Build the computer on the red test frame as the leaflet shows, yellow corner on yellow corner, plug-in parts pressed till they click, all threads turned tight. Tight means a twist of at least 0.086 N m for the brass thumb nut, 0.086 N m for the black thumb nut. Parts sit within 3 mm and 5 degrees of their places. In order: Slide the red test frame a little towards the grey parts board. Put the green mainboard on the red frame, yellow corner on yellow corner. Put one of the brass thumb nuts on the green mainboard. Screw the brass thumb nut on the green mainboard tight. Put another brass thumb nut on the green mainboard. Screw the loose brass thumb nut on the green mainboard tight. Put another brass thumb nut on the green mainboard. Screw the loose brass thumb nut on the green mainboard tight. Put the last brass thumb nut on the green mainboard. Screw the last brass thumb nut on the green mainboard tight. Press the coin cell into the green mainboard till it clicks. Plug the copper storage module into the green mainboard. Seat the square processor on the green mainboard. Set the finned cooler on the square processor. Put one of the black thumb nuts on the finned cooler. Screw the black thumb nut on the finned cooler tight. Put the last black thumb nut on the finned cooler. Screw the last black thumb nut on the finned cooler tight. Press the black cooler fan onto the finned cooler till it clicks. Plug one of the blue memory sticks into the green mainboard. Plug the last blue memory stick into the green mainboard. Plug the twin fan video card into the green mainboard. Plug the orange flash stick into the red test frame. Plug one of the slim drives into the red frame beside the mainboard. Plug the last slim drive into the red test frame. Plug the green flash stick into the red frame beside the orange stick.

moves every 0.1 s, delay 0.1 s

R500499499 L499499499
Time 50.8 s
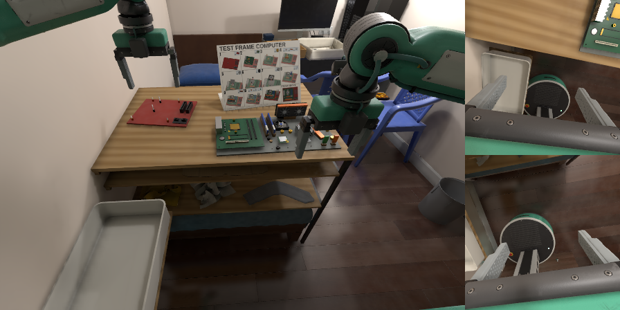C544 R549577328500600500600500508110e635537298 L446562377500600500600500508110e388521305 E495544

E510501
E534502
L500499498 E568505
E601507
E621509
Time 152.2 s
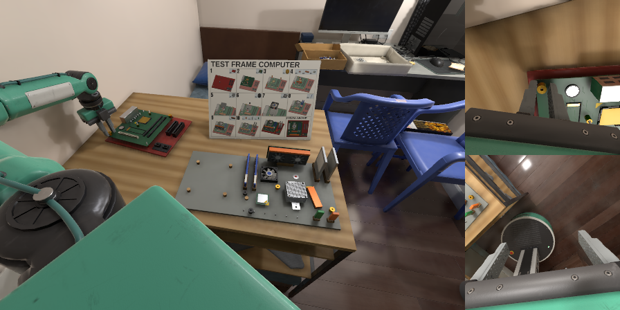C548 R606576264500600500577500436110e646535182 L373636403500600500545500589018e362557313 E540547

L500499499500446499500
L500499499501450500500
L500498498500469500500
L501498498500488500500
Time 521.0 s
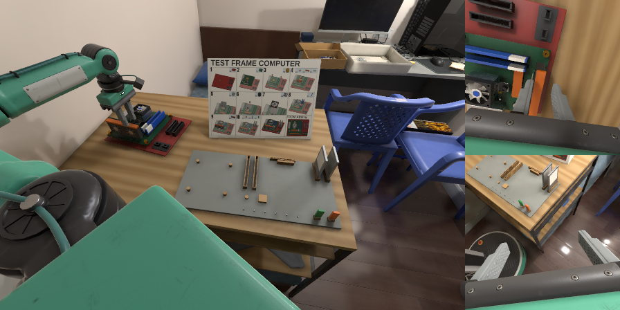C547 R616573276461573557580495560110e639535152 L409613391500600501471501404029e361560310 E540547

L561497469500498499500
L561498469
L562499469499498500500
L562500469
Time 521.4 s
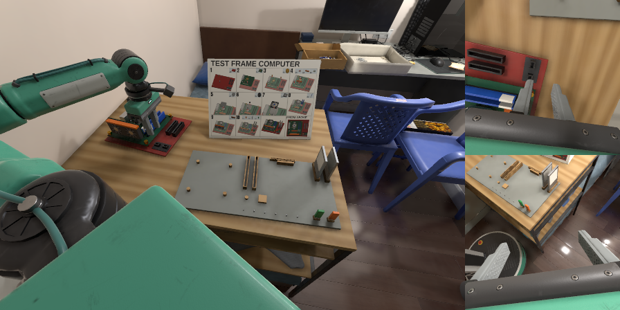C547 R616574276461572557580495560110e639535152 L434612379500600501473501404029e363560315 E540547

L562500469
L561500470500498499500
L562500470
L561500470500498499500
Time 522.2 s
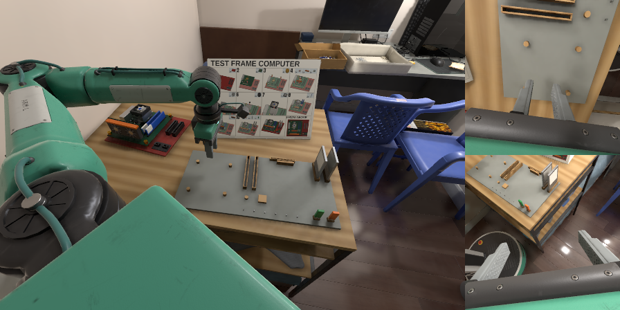C547 R616574276461573557580495560110e638535152 L485613354500600500478500402029e389557348 E540547

L561502469
L560501469500499499500e573496532
L560501470500498500500e577494527
L560502470
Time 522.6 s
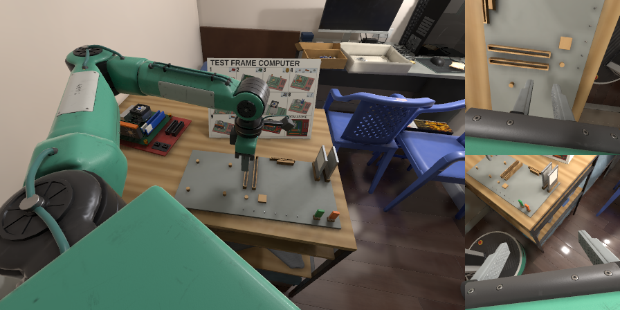C548 R616573276461573557580495560110e638535152 L514613340500600501481501402029e425554367 E540547

L560503470500499499500
L560504470499499499500
L560503471500498499500e575500501
L560504470500498499500
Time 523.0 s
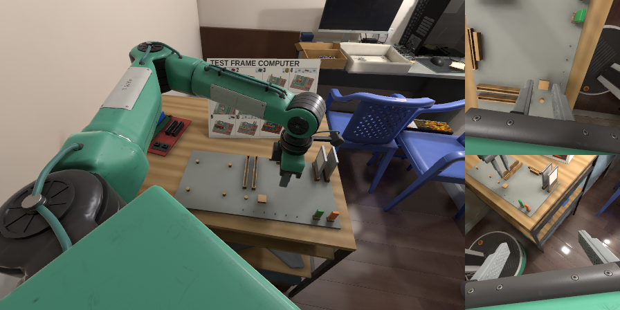C548 R616573276461572557580495560110e638535152 L536615329499600500483500402029e449555370 E540547

L559505471500498499500
L557506472
L552506475500499499500e559506483
L540507481500499499500e543505486
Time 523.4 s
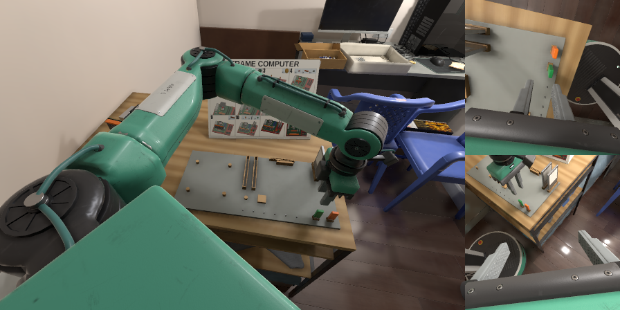C547 R616574276461572557580495560110e638535152 L561618317499600500485500401029e479557367 E540547

L526507488e528504489
L512505495
hold
hold
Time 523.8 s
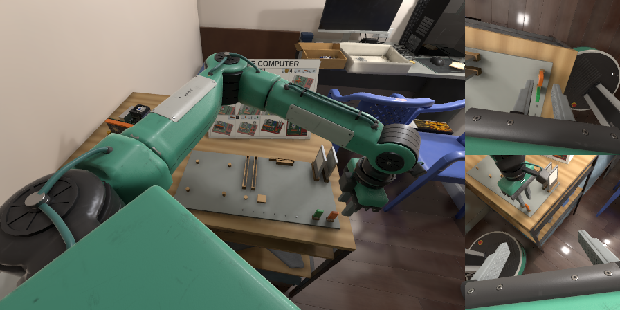C547 R616574276461572557580495560110e637535152 L570620312500600500486500401029e492558362 E540547

hold
hold
hold
L498499501
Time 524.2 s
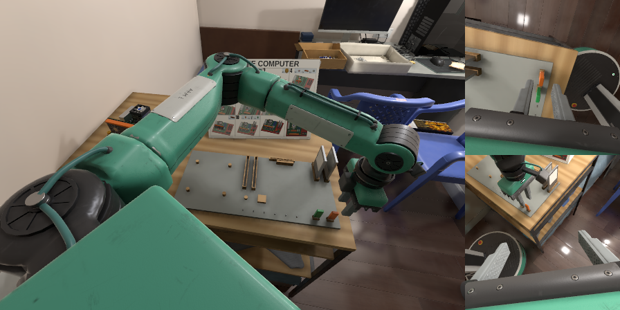C547 R616574276461572557580495560110e638535152 L571621312500600500486500401029e492558362 E540547

L497500501
hold
hold
hold
L496509500500498500489
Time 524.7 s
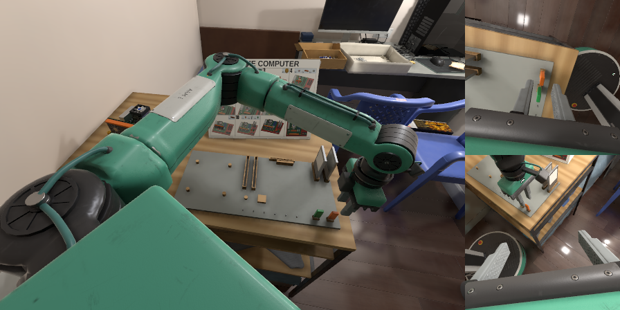C547 R616574276461572557580495560110e638535152 L570621313500600500486500401029e492558362 E540547

L493519500
L494523501500498500500
L497521501
L499517500
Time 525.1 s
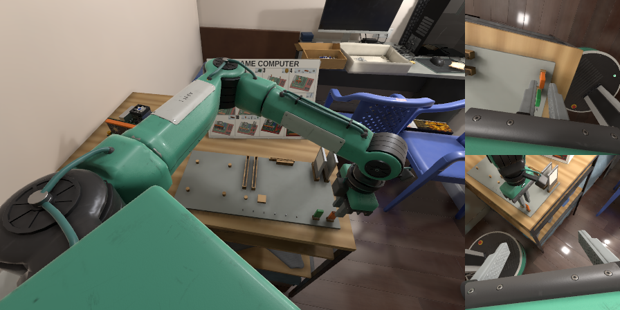C547 R616574276461572557580495560110e638535152 L569628313500600500489500401018e491563363 E540547

L499512499
L498508499
L498504500
L499501500
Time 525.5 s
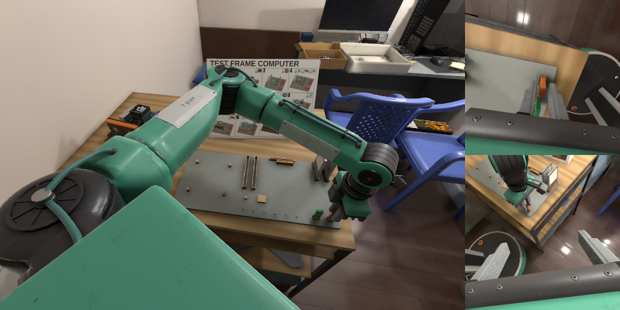C547 R616574276461572557580495560110e638535152 L569633313500600500489500401018e491565362 E540547

hold
hold
hold
L499499500500500500482
hold
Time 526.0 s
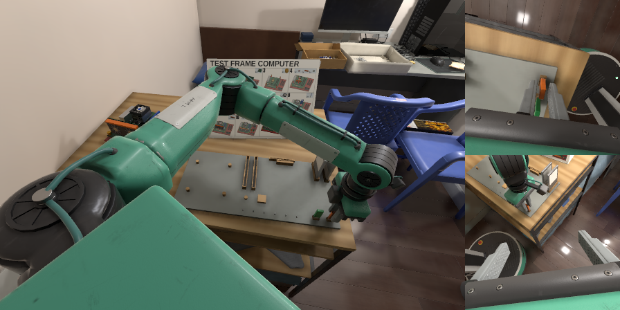C547 R616574276461572557580495560110e638535152 L569634313500600500489500401018e491565362 E540547

hold
hold
hold
hold
L498489500
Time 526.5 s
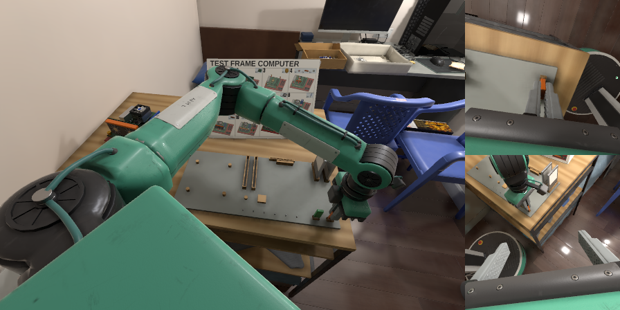C547 R616574276461572557580495560110e638535152 L569634313500600500489500401007e491565362 E540547

L498479500
L497470501e498481502
L493468502
L481470509500501500500
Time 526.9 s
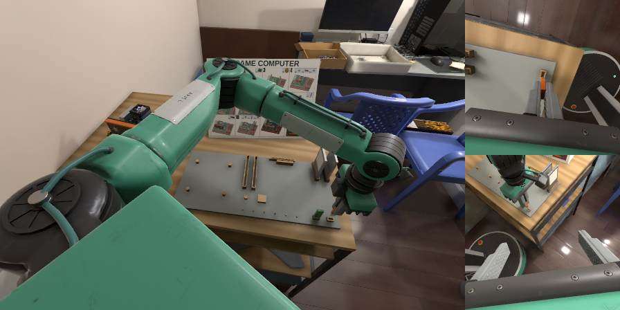C547 R616573276461572557580495560110e638535152 L568624313500600500489500401007e490561363 E540547

L467476517500502500500
L453483524500502500500
L446487528500502500500
L443491529500502500500e435494511
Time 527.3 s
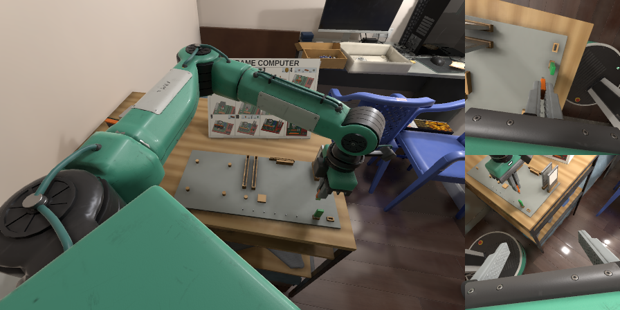C547 R616573276461572557579495560110e638535152 L553615321500600501486501401007e476555367 E540547

L442494529500502501500e433496507
L442496529500502501500e431497502
L442498530500502500500
L442500530500502500500
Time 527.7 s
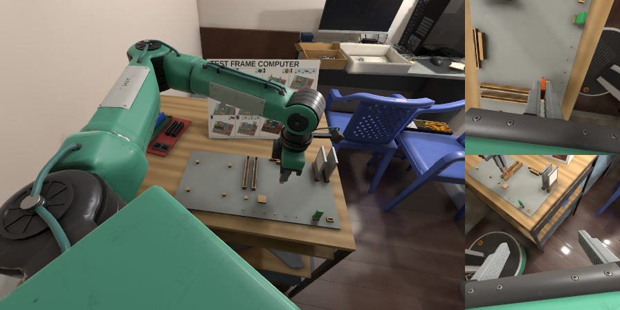C547 R616573276461572557580496560110e638535152 L527613335501600501483501401007e440553370 E540547

L443499530500502501500
L442500529500503501500
L443501529e434503476
Re501499503 L443502529500502500500e436501471
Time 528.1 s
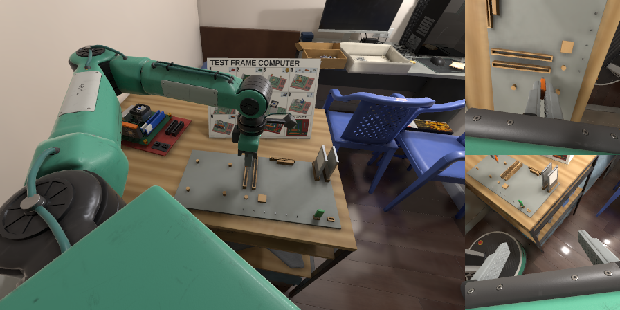C548 R616573276461572557580495560110e638535152 L506613346501600500479500402007e418555364 E540547

L443503529500502500500
L443503529500502500500
L443502530501502501500
L443504530501502501500
